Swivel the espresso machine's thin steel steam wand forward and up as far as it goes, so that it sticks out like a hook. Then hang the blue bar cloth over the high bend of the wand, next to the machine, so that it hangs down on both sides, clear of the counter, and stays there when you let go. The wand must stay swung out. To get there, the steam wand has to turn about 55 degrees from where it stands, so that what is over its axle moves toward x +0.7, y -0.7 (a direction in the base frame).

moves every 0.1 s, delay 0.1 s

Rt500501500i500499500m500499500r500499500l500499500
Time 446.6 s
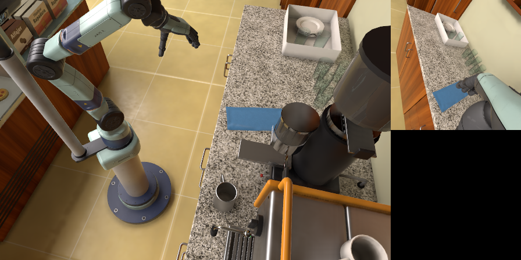C556 R486637429500600500586500552096t515488623i521606624m504606625r487607622l472604602e383636412

R502502495498501500500t500504501i500498501
R505505488494503500500t500509502i500496501m500497500r500496500l500498501
R509509478489506499500t500502501i500497501m500496500
R512513470485508499500t500501500m500499500r500499500l500501500
R515515463483510498500t500499500i500498500r500496500l500498502
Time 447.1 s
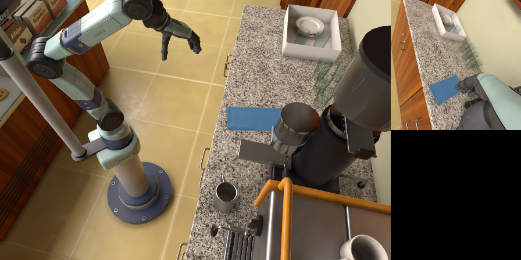C556 R488640424500600492588504548094t515493625i521602625m504603625r488603622l472602603e383636413

R517517460481510499500t500507501i500496501m500499500r500494500l500495503
R518518458480511498500t500505500i500495500m500495500r500495500l500497501
R518519458479511499500m500494500r500495500l500498501
R518519457479511498500t500502499m500495500r500495500l501496502
R518519457479510498500t500503500i500497500m500495500l500496502
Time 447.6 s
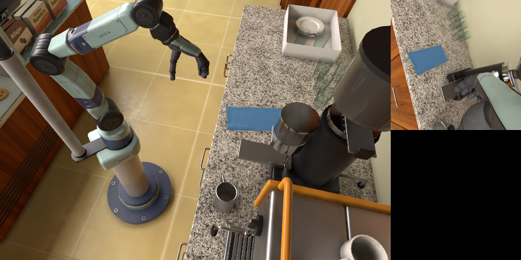C556 R496648402498592460595514528083t515499624i521596626m504598625r488595622l472597606e385635418

R519520456480510498500t500505500i500496500m500495500r500495500l500495502
R519521455480511498500t500505500m500495500r500496500l500496502
R520522454480511498500t500504500i500497500m500495500r500495500l500496501
R520523453479511499500t500504500i500496500m500495500r500496500l500496501
R521525451479511499500t500504500m500495500r500496500l500497501
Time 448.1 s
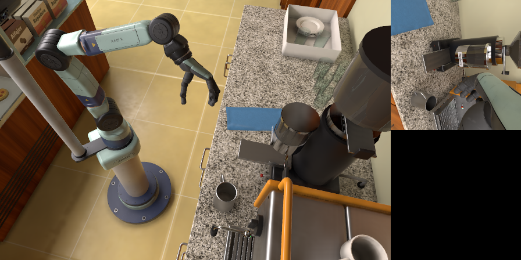C556 R504656383492577437598517509072t515504624i521591626m504591625r488589622l473589609e389634421

R522527449479511499500t500504500i500496500m500495500r500496500l500499500
R523528447479510498500t500504500i500497500m500495500r500496500
R523529446480510498500t500504500i500496500m500495500r500496500
R523530445480510498500t500504500i500496500m500495500r500497500l499502499
R523530445481510498500t500504500i500496500m500496500r500497500l499503498
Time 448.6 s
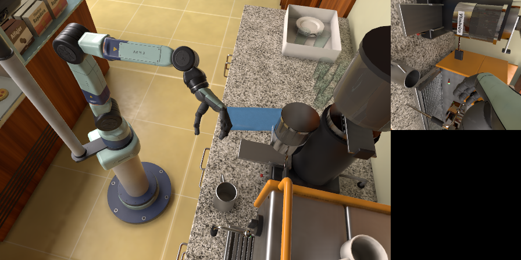C556 R513667359481555419598515487059t515510624i521585626m504583625r488583622l474583611e402633428

R523530444481509498500t500504500i500496500m500497500l499508498
R523531444482509498500t499500500i500500499m500499500r500497500
R523531446482509499500t500508499i500496499m500497499e572520518
R523530448483508499500t500501500i500499500m500499500r500497500l500497500e576527517
R520526454485507499500t501508499i500495500m500497500l500490500
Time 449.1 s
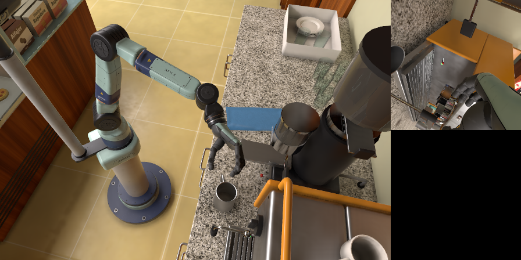C556 R523680334468531410595507469049t515516624i521581625m504579625r488579622l473590609e429638435

R516521461488506499500t500499500i500500501m500501500r500499500l500496500
R510514474491504499500t500508499i500496500m500498500l500495499
R506507487t500497500i500499500m500499500l500498500
hold
Rt500495501
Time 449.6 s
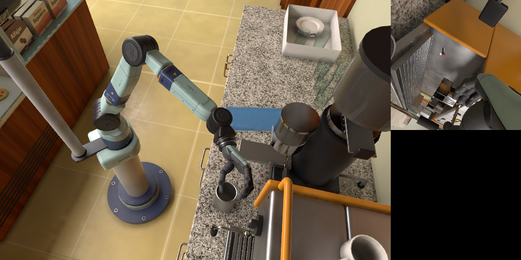C556 R528686321462518409592500461044t515518624i521577625m504577625r488578622l473580609e453649439

hold
R500501500
R497502495
R493504488
R487507477
R483510469
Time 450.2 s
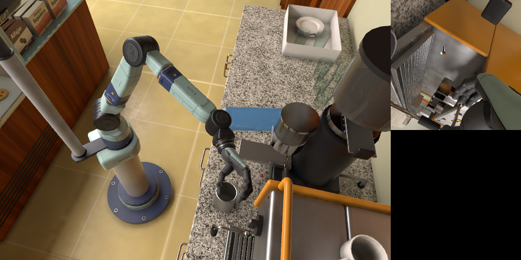C556 R526687317462518409592500462046t515516625i521577625m504577625r488578622l473580609e453649438

R480511464
R480511462t500502500i500499500m500499500r500499500
R482511464t500506500i500495500m500495500r500495500l500496500
R484510466
R486507471t500505500i500495500m500495500r500495500l500496500
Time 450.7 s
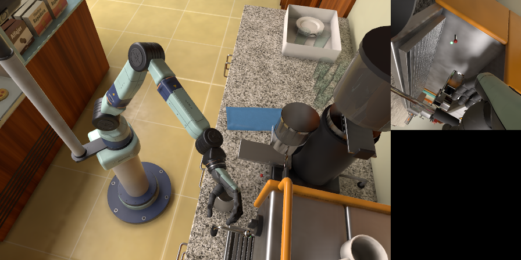C556 R518692301462518409592500461038t515520625i521573625m504573625r488574622l473577609e459653433

R488506475t500505500i500495500m500495500r500495500l500496500
R492504482t500504500i500495500m500495500r500495500l500496500
R496502490t500505500i500495500m500495500r500495500l500496500
Rt500505500i500495500m500495500r500495500l500495500
Rt500505500i500495500m500495500r500495500l500495500
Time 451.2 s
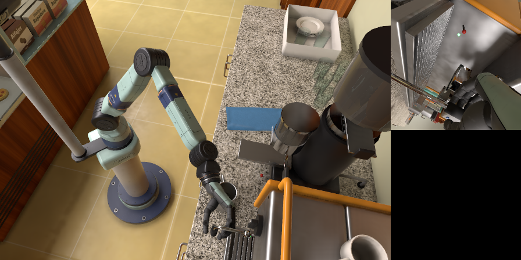C556 R514694293462518409592500461026t515526625i521567625m504567625r488567622l473572609e462655430

Rt500505500i500495500m500495500r500495500l500495500
Rt500505500i500495500m500495500r500495500l500495500
Rt500505500i500495500m500495500r500495500l500495500
Rt500505500i500499500m500495500r500495500l500495500
R499499500501500501500t500505498i500497499m500499499r500495500l500493500
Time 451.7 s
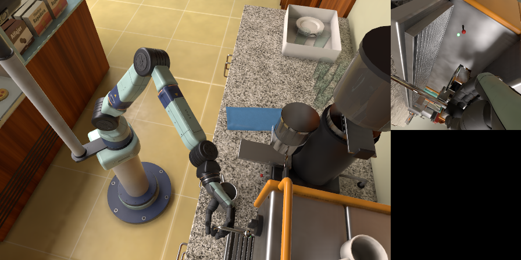C556 R515694293462518409592500462014t515532625i521562626m504560626r488560622l472563609e462655430

R497497501501500504500t501513495i500493497m500498498r500497499
R495493501502500508500t502521492i500488496m500496497r500496498
R493489502503500513500i499487495m500494497r500495498
R492485503504500516500
R492483504505500519500i499487496l500498499
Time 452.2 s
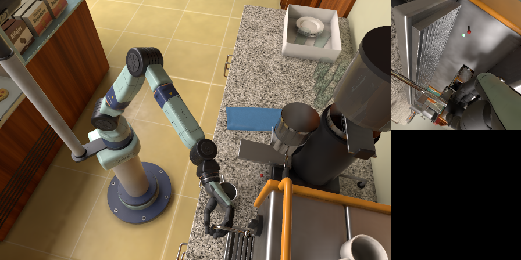C556 R512691293460516410591515462010t516536624i521561625m504560625r487558622l472558609e454649424

R493480504505500521500t500517493
R494479504505500521500
R495478504505500521500
R497478503505500521500
R499478503505499522500
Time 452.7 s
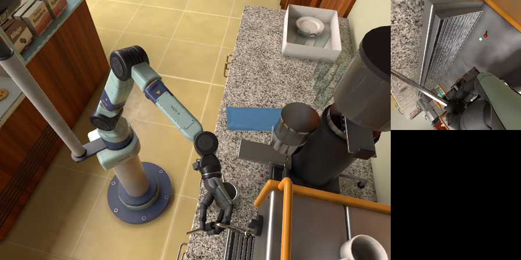C556 R509683294455509411582543463009t517536623i521561626m504559624r487558622l472558609e446645418

R500478503506499522500
R502479503506499521500
R503480503505500520500t499517494i499487495r501496498
R504481502504500518500
R505482502504500517500
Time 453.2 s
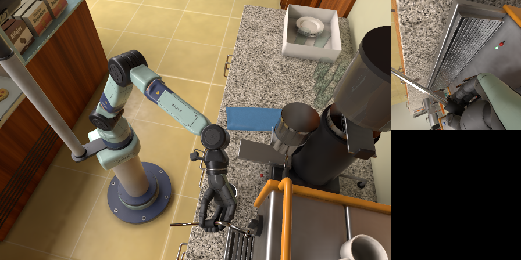C556 R508673294453501411561572468008t516536623i521560625m504559624r487557622l472557609e447646411

R506484502504499515500
R506487502503499513500
R505492503502499508500
R504496503501500504500
hold
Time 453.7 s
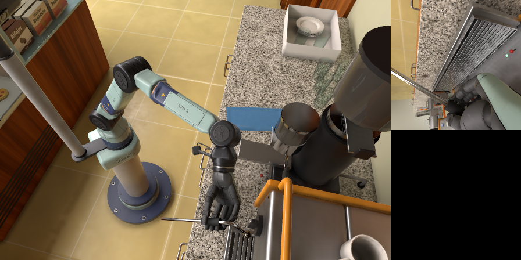C556 R509668294454497411548583472008t516536623i521560625m504559624r487557621l472557609e450649408

Rt498516494
hold
Rm500496499
R503500503499499499500t499507497i500494498m500498499r500498499
R502502503499499497500t501500500i500501500m500501500r500501500l500501500
R502502503499500496500t500498500i500502500m500503500r500503500l500503500
R502502503t500496500i500504500m500505500r500504500l499504500
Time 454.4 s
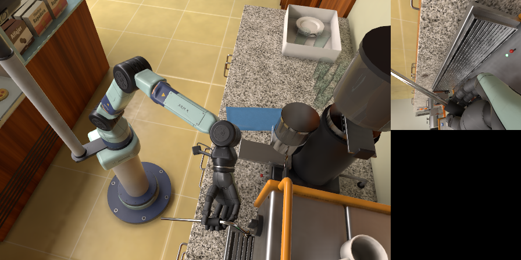C556 R509668294454497411549582472011t516535624i521561625m504560625r487558622l472558609e450649408

Rt500488500i500511500m500508500r500515500l500514500
Rt500478500i500520500m500519501r500522499l500521501
Ri500515500r500517500l500517501
Rt499489500r500509500l501510500
Rt499498500l500505499
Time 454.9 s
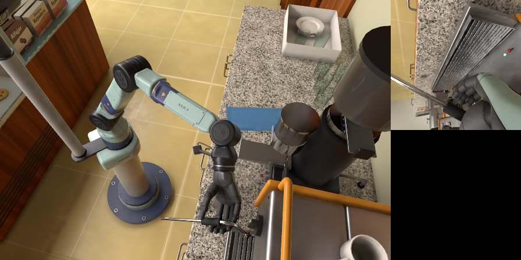C556 R509669295454497411550581471053t515512624i521580625m504580626r487580622l472580610e450649409

hold
R503500506
R508501516
R515501530
R520502541501500499500
